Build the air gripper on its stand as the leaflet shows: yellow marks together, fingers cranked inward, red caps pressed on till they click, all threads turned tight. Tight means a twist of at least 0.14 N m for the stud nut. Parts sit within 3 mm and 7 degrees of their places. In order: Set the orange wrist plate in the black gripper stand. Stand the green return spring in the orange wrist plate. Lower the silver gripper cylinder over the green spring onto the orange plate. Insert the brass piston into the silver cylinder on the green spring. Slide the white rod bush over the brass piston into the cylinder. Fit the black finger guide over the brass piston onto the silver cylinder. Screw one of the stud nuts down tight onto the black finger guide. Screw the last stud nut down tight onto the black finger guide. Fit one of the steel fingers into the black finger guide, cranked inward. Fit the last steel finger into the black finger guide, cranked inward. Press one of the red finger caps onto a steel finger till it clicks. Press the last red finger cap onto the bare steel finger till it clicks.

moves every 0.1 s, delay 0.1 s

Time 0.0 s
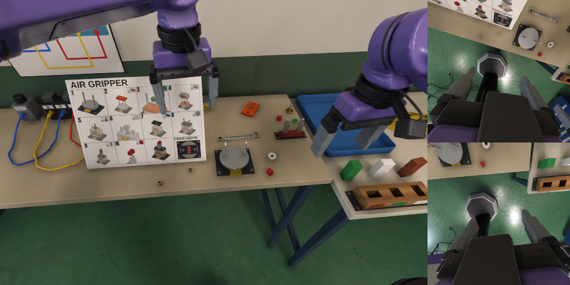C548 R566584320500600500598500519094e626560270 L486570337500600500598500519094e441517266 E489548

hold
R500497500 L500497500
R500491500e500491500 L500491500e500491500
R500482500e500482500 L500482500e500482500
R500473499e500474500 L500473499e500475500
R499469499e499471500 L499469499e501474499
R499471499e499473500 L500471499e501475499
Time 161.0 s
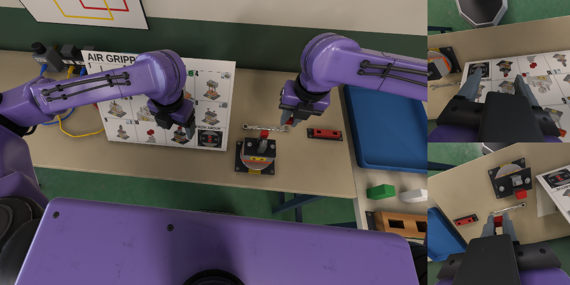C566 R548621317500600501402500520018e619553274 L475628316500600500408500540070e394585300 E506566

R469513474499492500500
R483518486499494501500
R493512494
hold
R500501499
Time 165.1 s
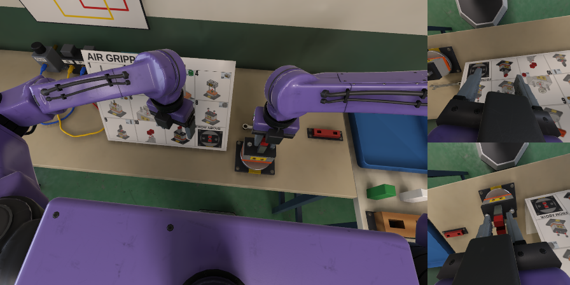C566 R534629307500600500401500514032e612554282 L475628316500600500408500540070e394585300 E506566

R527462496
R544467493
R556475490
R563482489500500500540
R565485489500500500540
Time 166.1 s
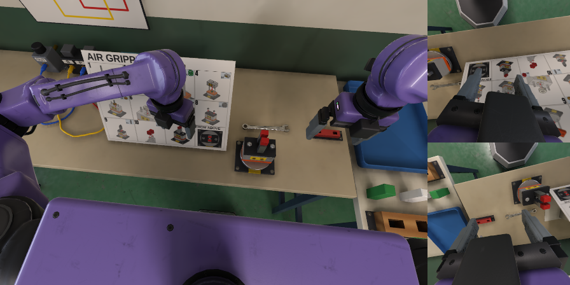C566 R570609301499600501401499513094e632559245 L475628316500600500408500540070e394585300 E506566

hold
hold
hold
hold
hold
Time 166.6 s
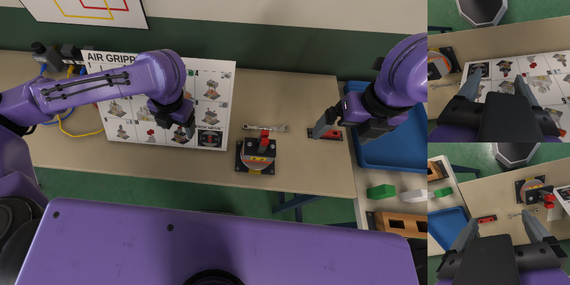C566 R572608301500600500401500513094e633559243 L475628316500600500408500540070e394585300 E506566

hold
hold
hold
hold
hold
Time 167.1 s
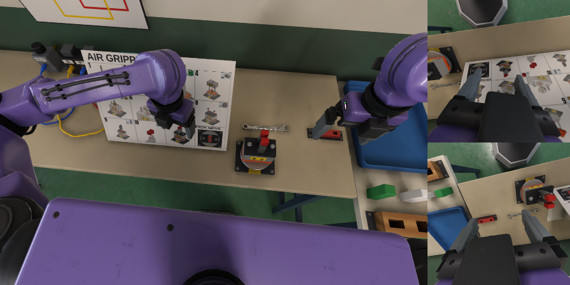C566 R572608301500600500401500513094e633559243 L475628316500600500408500540070e394585300 E506566

done
